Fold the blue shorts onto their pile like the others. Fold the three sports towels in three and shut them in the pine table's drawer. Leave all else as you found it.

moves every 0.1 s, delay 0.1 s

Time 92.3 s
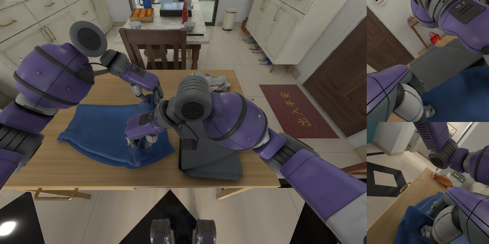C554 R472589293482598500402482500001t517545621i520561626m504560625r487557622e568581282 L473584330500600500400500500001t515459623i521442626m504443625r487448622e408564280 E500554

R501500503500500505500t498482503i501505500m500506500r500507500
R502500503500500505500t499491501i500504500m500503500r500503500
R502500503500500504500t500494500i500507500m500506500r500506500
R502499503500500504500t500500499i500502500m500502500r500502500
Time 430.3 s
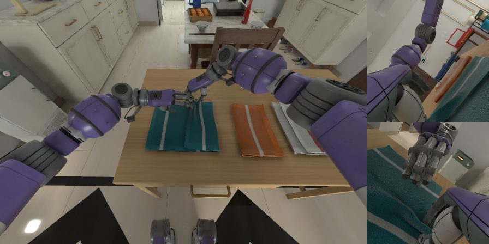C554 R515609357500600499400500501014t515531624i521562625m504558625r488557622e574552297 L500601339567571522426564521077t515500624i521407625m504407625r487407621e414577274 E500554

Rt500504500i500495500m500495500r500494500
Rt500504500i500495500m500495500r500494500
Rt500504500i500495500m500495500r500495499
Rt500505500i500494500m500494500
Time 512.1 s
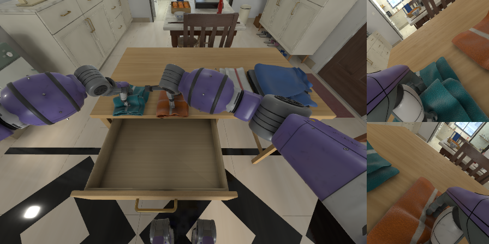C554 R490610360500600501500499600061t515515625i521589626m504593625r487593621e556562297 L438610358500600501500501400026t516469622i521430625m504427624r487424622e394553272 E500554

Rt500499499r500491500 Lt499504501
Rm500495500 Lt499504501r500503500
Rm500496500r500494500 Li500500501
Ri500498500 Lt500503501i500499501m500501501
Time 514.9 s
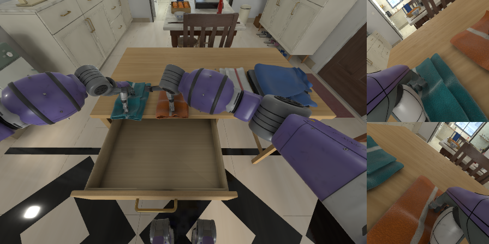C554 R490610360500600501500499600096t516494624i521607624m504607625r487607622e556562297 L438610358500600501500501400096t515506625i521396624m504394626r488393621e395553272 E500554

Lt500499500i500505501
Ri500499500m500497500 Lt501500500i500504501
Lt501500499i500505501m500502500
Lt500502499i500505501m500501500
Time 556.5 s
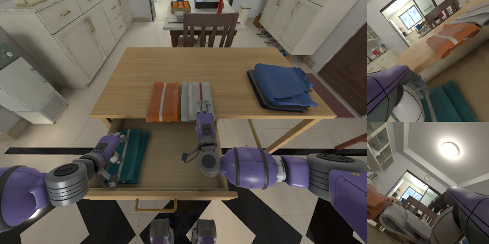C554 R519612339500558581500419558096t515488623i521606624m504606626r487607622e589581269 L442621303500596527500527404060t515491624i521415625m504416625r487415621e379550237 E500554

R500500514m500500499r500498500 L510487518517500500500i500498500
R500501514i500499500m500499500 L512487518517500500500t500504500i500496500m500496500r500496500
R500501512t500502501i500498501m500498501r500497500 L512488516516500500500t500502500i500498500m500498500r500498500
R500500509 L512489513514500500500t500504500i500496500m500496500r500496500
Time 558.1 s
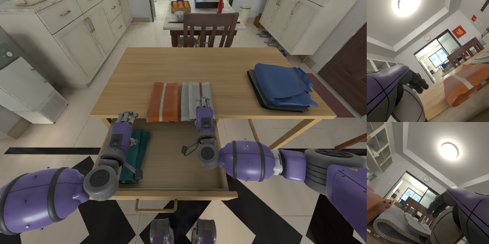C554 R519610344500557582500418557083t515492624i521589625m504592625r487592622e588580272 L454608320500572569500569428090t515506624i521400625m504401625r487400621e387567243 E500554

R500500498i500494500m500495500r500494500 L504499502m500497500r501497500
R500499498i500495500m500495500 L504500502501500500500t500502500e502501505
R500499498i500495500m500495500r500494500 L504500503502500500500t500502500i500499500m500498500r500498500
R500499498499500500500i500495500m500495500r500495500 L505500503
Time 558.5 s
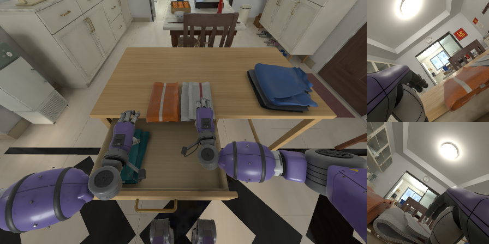C554 R519610343500557582500418557077t515492624i521583625m504585625r487586622e589580271 L456608320500570571500571430096t515509624i521397625m504397625r488397622e388569244 E500554

R500500498i500495500m500495500r500495500 L505500502501500500500t501502499i500498499m500498500r500498500
Ri500495500m500495500r500495500 L504499501501500500500
R500500499i500495500m500495500r500495500 L503499501
R500500498i500495500m500495500r500495500 L502500501502500500500t500501500i500496499m500498500r500499500
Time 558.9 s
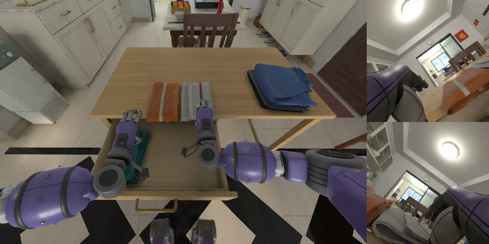C554 R519610343500558582500418558071t515493624i521577625m504579625r488580622e589580271 L458608321500569573500573431096t515511623i521398626m504396625r488395622e390570245 E500554

R500500498499500500500i500495500m500495500r500495500 L501500501t500501500r500499500
Ri500495500m500495500r500494500
R500499499i500495500m500495500r500494500
Ri500495500m500495500r500494500
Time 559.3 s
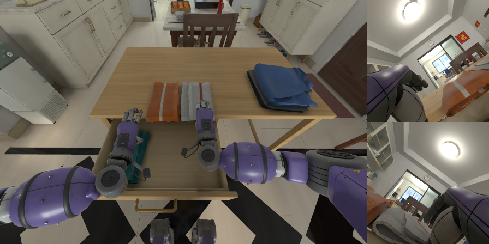C554 R519610342500559581500419559064t515493624i521571625m504573625r488574622e589580271 L459608322500567574500574433096t515512623i521396625m504394625r488393621e390571245 E500554

R500500499i500495500m500495500r500494500
R500501499499500500500i500495500m500495500r500494500
R500501498i500495500m500495500r500494500
Ri500495500m500495500r500494500
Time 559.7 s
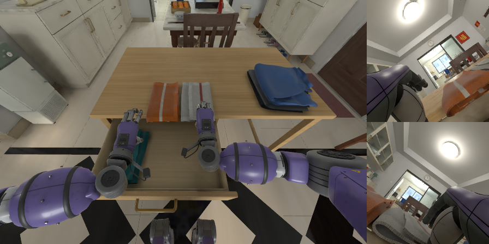C554 R519610342500559581500419559058t515493624i521565625m504567625r488566622e589580271 L459608322500567574500574433096t515512623i521396625m504394625r488393621e390571245 E500554

R500501499i500495500m500495500r500494500
R500502499i500495500m500495500r500494500
R500502499499500500500i500495500m500495500r500494499
Ri500495500m500495500r500494499
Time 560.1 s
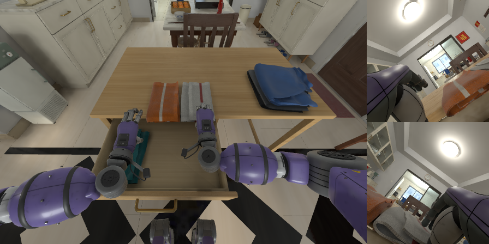C554 R519611341500559581500419559052t515493624i521559625m504561625r488559622e589580270 L459608322500567574500574433096t515512623i521396625m504394625r488393621e390571245 E500554

Ri500495500m500495500r500494500
R500500500i500494500m500495500r500495500
Ri500494500m500495500r500495500
Ri500493499m500495500r500495500
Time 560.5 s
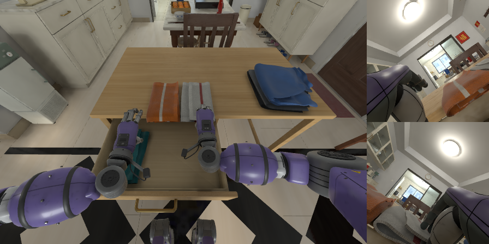C554 R519611341500560580500420560047t515492624i521553626m504555626r487552622e590580270 L459608322500567574500574433096t515512623i521396625m504394625r488393621e390571245 E500554

Rm500494500
Rm500494500
Rt500513503i499494498m500497498
Rt501532502i498486493m501493495
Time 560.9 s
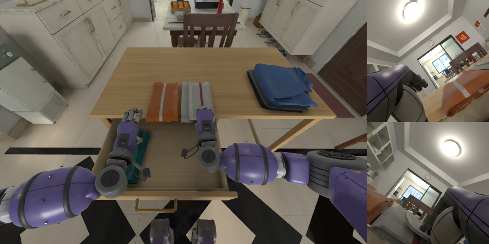C554 R519611341500560580500420560040t515492624i521547625m504549626r487547622e590580270 L459608322500567574500574433096t515512623i521396625m504394625r488393621e390571245 E500554

Rt502548497i497478487m501489492
Rt502542494i497480488
Rt503534490m501490496
Rt504541481
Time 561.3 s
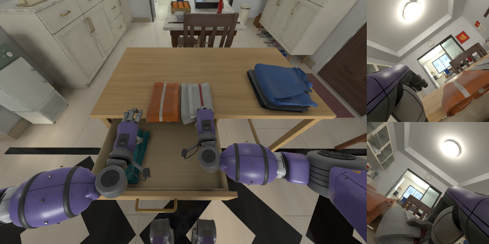C554 R519611341500560580500420560006t515520627i520540622m505543622r487547622e590580270 L459608322500567574500574433096t515512623i521396625m504394625r488393621e390571245 E500554

hold
hold
hold
Rm501494496
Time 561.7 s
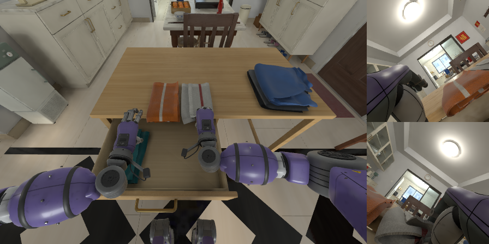C554 R519610341500559581500419559004t516521625i520539621m504541622r487547622e590580271 L459608322500567574500574433096t515512623i521396625m504394625r488393621e390571246 E500554

hold
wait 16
R500501495498500500500
R500500489496500500500
R500500483493500500500
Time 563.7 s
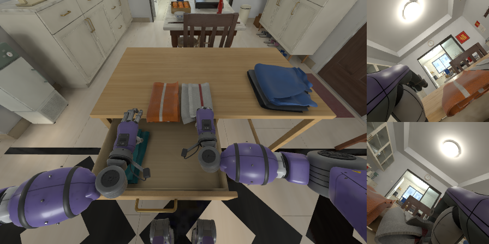C554 R519610340500560580500420560004t516521624i520539621m505541622r487547622e590580270 L459608322500567574500574433096t515512623i521396625m504394625r488393621e390571245 E500554

R500500480491500500500e507497497
R501500483492500500500
R500501487494500500500
hold
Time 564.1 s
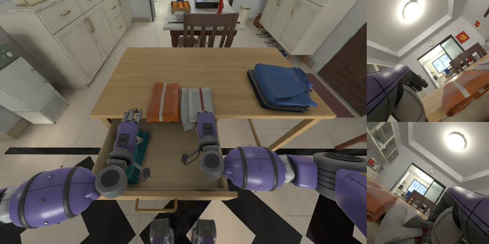C554 R519610333500567574500426567004t516521624i520539621m505541622r487547622e592580269 L459608322500567574500574433096t515512623i521396625m504394625r488393621e390571245 E500554

R500500498
hold
R500500500499500500500
hold
hold
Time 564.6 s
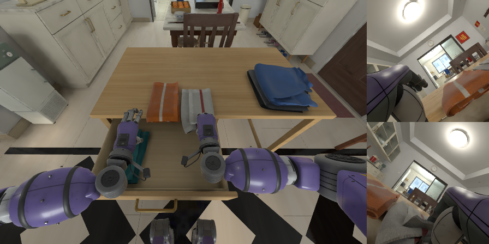C554 R519610331500569572500428569004t516521624i520539621m505541622r487547622e593580268 L459608322500567574500574433096t515512623i521396625m504394625r488393621e390571245 E500554

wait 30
R500500495497500500500
R500500489494500500500
R500501484491500500500
R500502481489500500500
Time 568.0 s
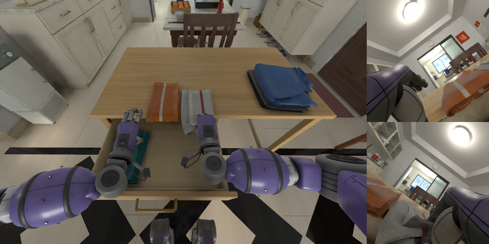C554 R519611329500572569500431572004t516521624i520539621m505541622r487547622e593580268 L459608322500567574500574433096t515512623i521396625m504394625r488393621e390571245 E500554

R500504480487500500500
R499505480487500500500e502498500
R500506481487500500500
R500507482487500500500
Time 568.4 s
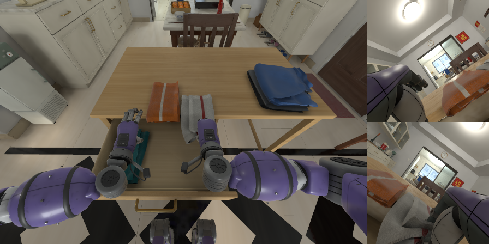C554 R519612321500582557500443582004t516521624i520539621m505540621r487547622e594580266 L459608322500567574500574433096t515512623i521396625m504394625r488393621e390571245 E500554

R500508483487500499500
R500509484487500499500
R500511485487501500500
R500514485487501500500
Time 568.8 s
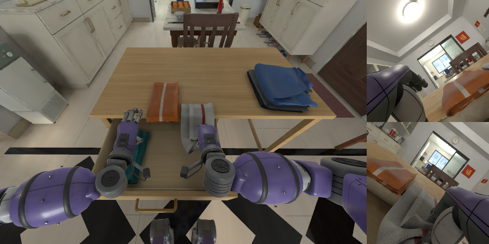C554 R519616313500591541499459591004t516521624i520539621m505540621r487547622e595580266 L459608322500567574500574433096t515512623i521396625m504394625r488393621e390571245 E500554

R500516486487500500500e500501500
R500516486488500500500e500500501
R500516487489500500500
R500516487489500500500
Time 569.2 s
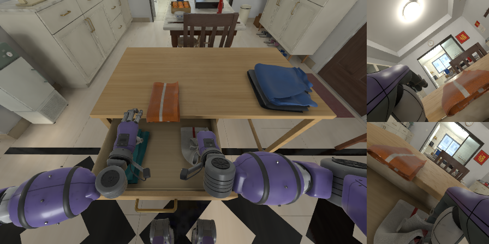C554 R519622307501597525500475597004t516521624i520539621m505540621r487547622e595580265 L459608322500567574500574433096t515512623i521396625m504394625r488393621e390571245 E500554

R500516488489500500500
R500517488489500500500
R500517488490500500500
R500517488491500500500
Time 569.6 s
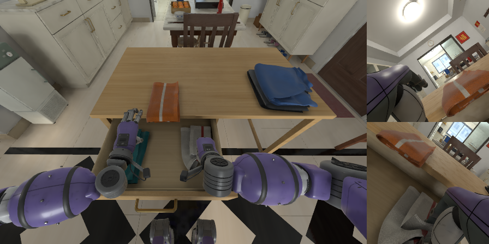C554 R519629301501599510500490599004t516521624i520539621m505540621r487547622e594581264 L459608322500567574500574433096t515512623i521396625m504394625r488393621e390571245 E500554

R500514490493500500500
R500510494496500500500
R500505497498500501500
hold
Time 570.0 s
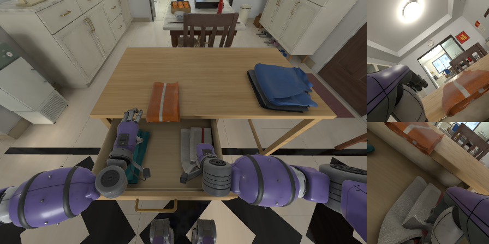C554 R519635297501600501500499600004t516520624i520539621m505540621r487547622e594583263 L459608322500567574500574433096t515512623i521396625m504394625r488393621e390571245 E500554

R500500500
hold
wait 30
R500500498
R500500496499500500500t503538487i498489493m500498498r500502500e500498503
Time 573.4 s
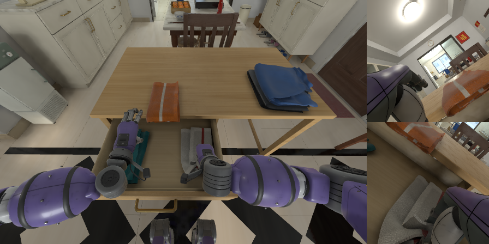C554 R519635296500600500500500600004t516520624i520539621m505540621r487547622e594583262 L459608322500567574500574433096t515512623i521396625m504394625r488393621e390571245 E500554

R500500494t501527494i500503500m499508502r500507500
R500499494498500500500t500519499i501514504m499514504r500508500
R500499493t499511500i501523505m499516503r500512500
R500499493498500499500t499512499i500515502m499513502r500507500
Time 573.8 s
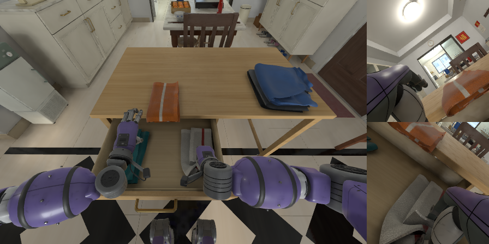C554 R519635294500600498500502600008t516528625i521551625m504551624r487553622e595582263 L459608322500567574500574433096t515512623i521396625m504394625r488393621e390571245 E500554

R500499493t499503499i500515500m499515501r500509500
R499499494498500500500t499505499i500507499m499509501r500503500
R499499494t500496499i500508499m500509500r500507500
R500499494498500500500t500496500i500499500m501500500r500503500
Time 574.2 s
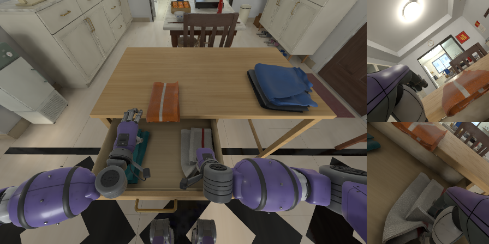C554 R519635291500600496500504600017t515535624i521567625m503567626r487562622e594583262 L459608322500567574500574433096t515512623i521396625m504394625r488393621e390571245 E500554

R500499494496500500500t500489500i500503500m501504499r500508500
R500498495494500500500t500493501i500500501m501500500r500504500
R500497496492500500500t500491500i500506500m500506500r500508500
R500497496490500500500t500496500i500502500m500502500r500503500
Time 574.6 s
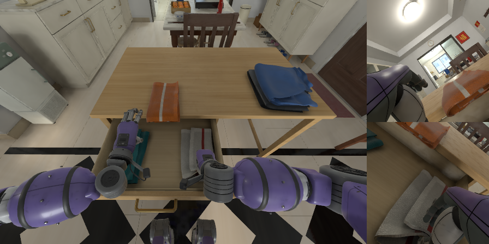C554 R519634289500600490500510600029t515525624i521569626m504570625r487569622e594583262 L459608322500567574500574433096t515512623i521396625m504394625r488393621e390571245 E500554

R500496496489500500500t500493500i500506500m500506500r500507500
R500496497490500500500t500498500i500501500m500501500r500502500
R500497498492500500500t500494500i500505500m500505500r500505500
R500498499494500500500
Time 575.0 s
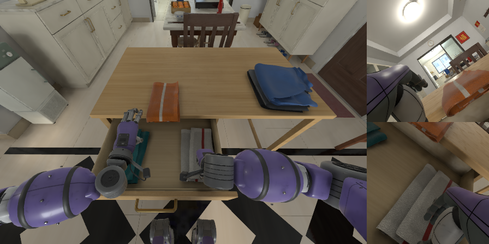C554 R519632287500597476500524597039t515520624i521574626m504574625r487575622e594582264 L459608322500567574500574433096t515512623i521396625m504394625r488393621e390571245 E500554

R500499499r500503500
hold
hold
hold
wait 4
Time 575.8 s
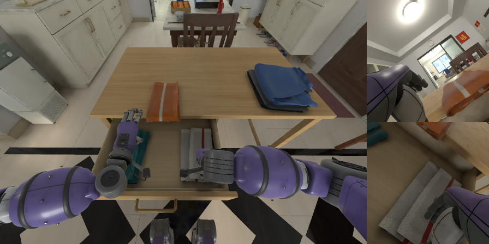C554 R519632286500596473500527596046t514516624i521577625m504578625r487578622e594581265 L459608322500567574500574433096t515512623i521396625m504394625r488393621e390571245 E500554

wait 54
R500497504503500500500i500501500m500501500 L504501501501500500500
R500495507507500500500t501499500r500501500e501497502 L507501503
R501492511512500500500e502497502 L511502505502500500500
R501490514515500500500t500499500i500502500m500501500r500502500e503497500 L513502506503500499500
R502488516516500500500t500499500 L514503507503500499500
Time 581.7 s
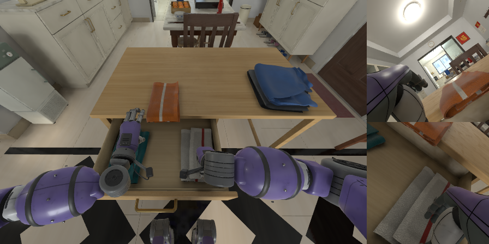C554 R519631288500598479500521598048t515515624i521578625m504578625r487578622e594581265 L461608323500566575500575434096t515512623i521396625m504394625r488393621e392573247 E500554

R503488516517500500500t500498500m500502500 L514503508503501500500
R503488516517500500500r500501500 L514503509503500500500
R504488516516500500500t500497500i500502500m500503500r500502500 L514503509503500500500
R506487518516500500500m500502500 L515503511502500500500
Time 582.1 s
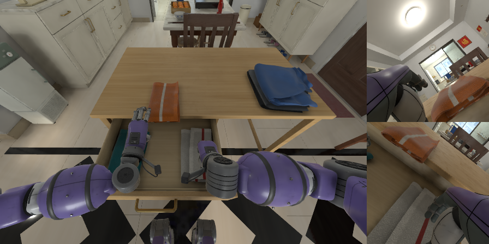C554 R520626297500600504500496600051t515514624i521580625m504580625r487580622e596580264 L467610326500563578500578437096t515512623i521396625m504394625r488393621e397579249 E500554

R508487519515500500500t500498500i500503500m500502500r500503500 L515504512502500500500
R512486521514500500500t500497500i500503500m500502500r500503500e512490499 L516504513502500500500
R517484523514500500500m500502500e516486498 L516504514502500500500
R522484522514500500500t500496500i500504500m500504500r500504500e520483494 L516504515502500500500
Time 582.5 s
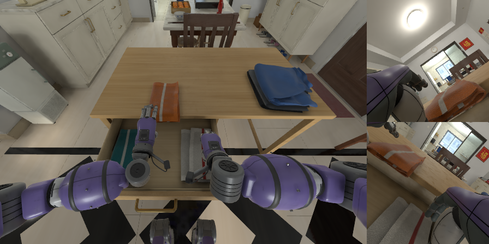C554 R523620305500597526500474597056t515511624i521582625m504582625r487583622e599578263 L473611331500560580500580440096t515512623i521396625m504394625r488393621e404583253 E500554

R525485521514500500500t500498500i500502500m500502500r500502500 L514504516502500500500
R527488516514500500500t500496500i500504500m500504500r500504500 L511504515502500500500
R527492511513500500500t500498500i500502500m500502500r500502500 L507503514m500501500e509502510
R529495505510500500500t500495500i500505500m500505500r500505500 L504502513501500500500e506499509
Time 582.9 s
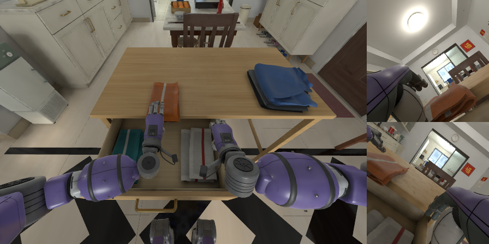C554 R533613314500590544500456590063t515508624i521586625m504586625r487586622e607571259 L479613338500558582500582442096t515512623i521396625m504394625r488393621e410587256 E500554

R531496503506500500500t500498500i500502500m500502500r500502500 L501501512t500499500i500499500r500501500e504498508
R535497501505500500500t500495500i500505500m500505500r500505500 L501501512
R537498501505500500500t500498500i500502500m500502500r500502500 L500501512i500501500m500501500r500501500
R536499501505500500500t500495500i500505500m500505500r500505500 L500500510i500501500r500501500
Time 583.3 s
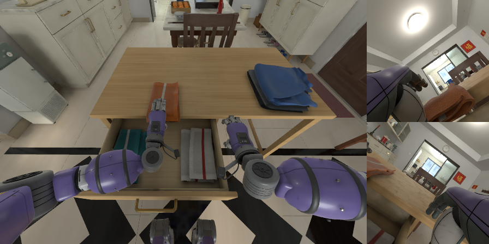C554 R545611316500584554500446584071t515504624i521590626m504590625r487590622e616563251 L480613343500557582500582443096t515511623i521395624m504394625r488394622e413587260 E500554

R534499501504500500500t500498500i500502500m500502500r500502500 L500500508t500498501i500502501m500502500r500502500
R531500500504500500500t500495500i500504500m500505500r500504500 L500500505
R526500499t500498500i500502500m500502500 L500500502t500495501i500504501m500503500r500503500
R522500499502501500500t500496500i500504500m500504500r500504500 Lt500493501m500501500r500507500
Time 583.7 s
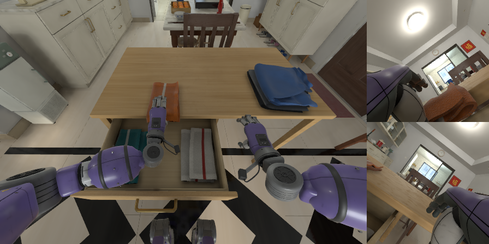C554 R558611317500581558500442581078t515500624i521594626m504593625r487594622e623553243 L480613346500557582500582443096t515511623i521396625m504396625r488396622e414586261 E500554

R521500499 L500499499t500485503i500508502m500503501r500506500
R520500499501500500500t500496500i500503500m500504500r500503500 L500498498t500497500i500503500m500505500r500503500
R520500499 L500498497t500498499i500503499r500504500
R517500498t501497500i500502500m500503500r500503500 L500497496t500506499m500504500
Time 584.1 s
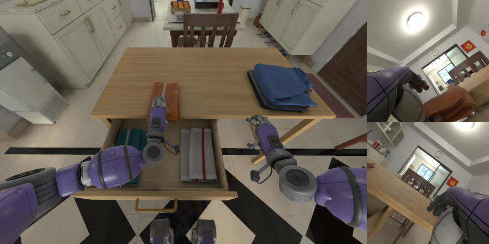C554 R568611316500580561500439580088t514496624i521598626m504598625r487598622e625548238 L480613346500557582500582443083t515500626i521404627m504399626r488402622e413586261 E500554

R516500498i500502500m500502500 L500497496i500502499m500505500r500505500
R514500498t500498500i499503500m500503500r500503500 L500497496i500505500m500505500r500504500
R512500499501500500500t500498500 L500498496i500506500m500505500r500505500
R508500499t500498500i500502500m500503500r501503500 L500498496t500501500i500506500m500505500r500505500
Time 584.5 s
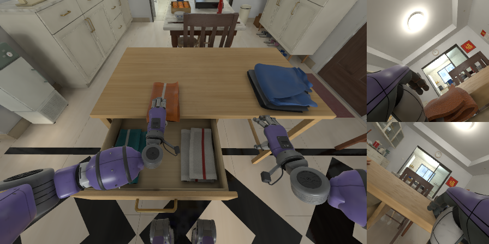C554 R575611316500580561500439580094t515492624i521602625m504601625r487601622e627543235 L480612345500557582500582443084t515506625i521406625m504406625r488407621e413586261 E500554

R506500499t500498500 L500498497i500506500m500505500r500505500
R504500500 L500499498t500501500i500506500m500505500r500505500
R503500500i500502500m500501500r500501500 L500499498t500501500i500506500m500505500r500505500
Rt500499500 L500499498t500501500i500505500m500505500r500505500
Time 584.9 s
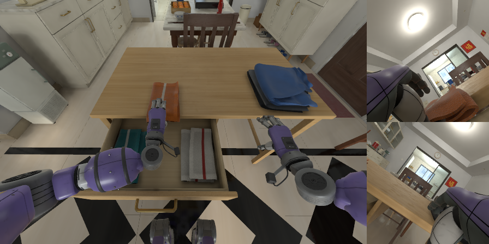C554 R577611315500579561500439579096t515490624i521603625m504604625r488604622e627541234 L480611343500557582500582443080t515507625i521413625m504411625r488412621e412586260 E500554

R501500500 L500499498t500501500i500505500m500505500r500505500
R501501500t500499500m500501500r500501500 L500499498499500500500i500505500m500505500r500505500
R502501500i500502499 L500499498i500505500m500505500r500505500
Rt500499500m500501500 L500498498i500505500m500505500r500505500
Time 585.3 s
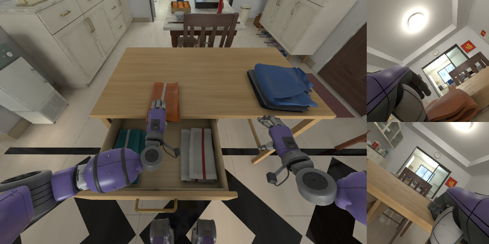C554 R578611316500579561500439579096t515489623i521603625m504605625r488605622e627541234 L480611342500557582500582443074t515508624i521421625m504418625r488419621e412586260 E500554

R501500500i500503499m500501500r500501500 L500499498i500505500m500505500r500505500
Rm500501500 L500499498i500505500m500505500r500505500
L500500498499500500500i500505500m500505500r500505500
L500500498i500504500m500505500r500505500
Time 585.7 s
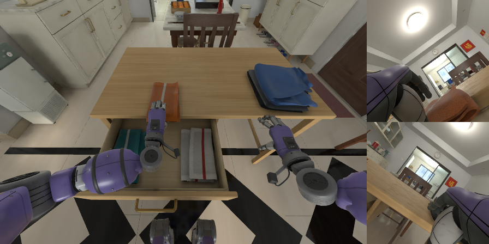C554 R579611315500579561500439579096t515488623i521604625m504606625r488607622e627541234 L480610341500558582500582442068t515508624i521427625m504424625r488425622e411586259 E500554

L500500498i500504500m500505500r500505500
L500500498i500504500m500505500r500505500
L500500498i500504500m500505500r500505500
L500500498i500504500m500505500r500505500
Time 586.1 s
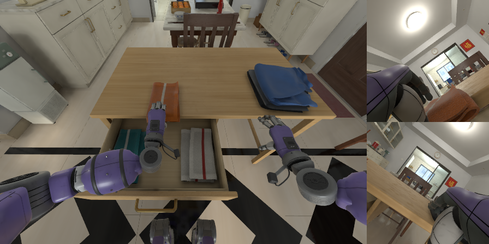C554 R579611316500579561500439579096t515488623i521605624m504606625r488607622e627541234 L480610341500559581500581441062t515508624i521432625m504430625r488432622e411586259 E500554

L500500498499500500500i500504500m500505500r499505500
L500500498i500504500m500505500r499505500
L500500498i500505500m500505500r500505500
L500501498i500505500m500505500r500505500
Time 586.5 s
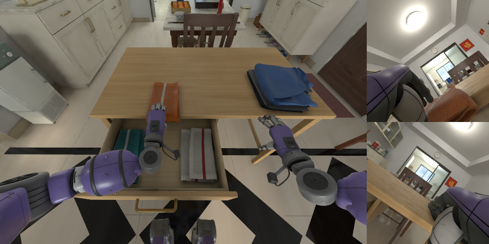C554 R579611316500579561500439579096t515488623i521605624m504606625r488607622e627541234 L480610340500559581500581441056t515508624i521437625m504436625r487438622e411586258 E500554

Li500505500m500505500r500505500
L500501499i500505500m500505500r500505500
L500500499499500500500i500505500m500505500r500505500
Li500505500m500505500r500505500
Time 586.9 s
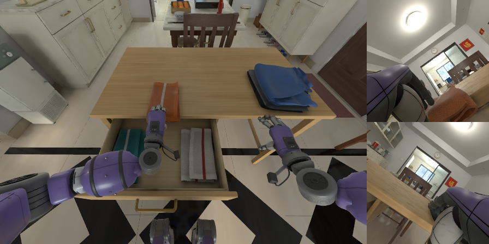C554 R579611316500579561500439579096t515488623i521605624m504606625r488607622e627541234 L480611339500559581500581441051t515508624i521443625m504442626r487444622e411586258 E500554

L500500500i500505500m500506500r500504500
Lt500491502i500504498m500502499r500504500
Lt500475503i499511495m500505497r500504500
Lt500496500i500504500m500505500r500504500
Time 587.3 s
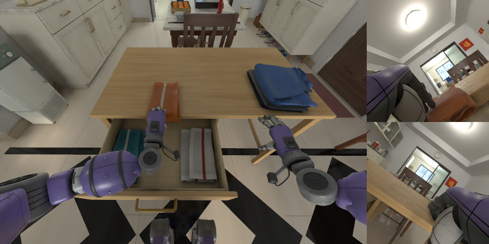C554 R579611316500579561500439579096t515488623i521605624m504606625r488607622e627541234 L480611339500560580500580440043t515507625i521448625m504448626r487449622e411586258 E500554

Lt500503498i500500502m500504501
Lt500509497i501498502m500503501
Lt500502499i500501500
Lt500496500
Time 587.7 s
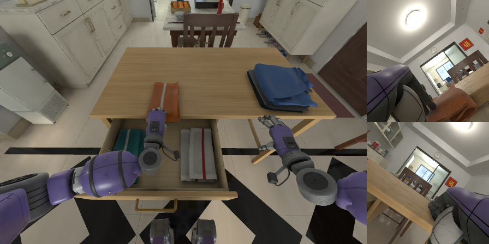C554 R579611316500579561500439579096t515488623i521605624m504606625r488607622e627541234 L480611339500560580500580440034t515501625i521451625m504452625r487453622e411586258 E500554

Lt500494500
hold
Lt500493500
Lt500490500
